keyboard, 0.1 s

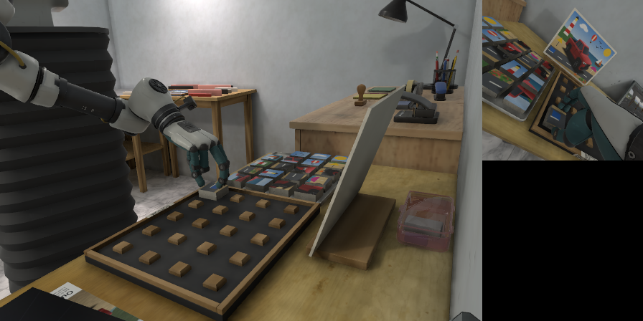R -78 248 671, 14 98 -11, 82 -18 -54, 40, tips 16 20 124, 23 74 126, 6 76 126, -10 43 56, -22 42 51. Base. Camera 292, -2 29 96, 100 5 0

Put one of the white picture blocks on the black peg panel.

> r4 z11 thumb 0 -1 0 index 0 1 0 ring 0 -2 2 little 0 -1 2
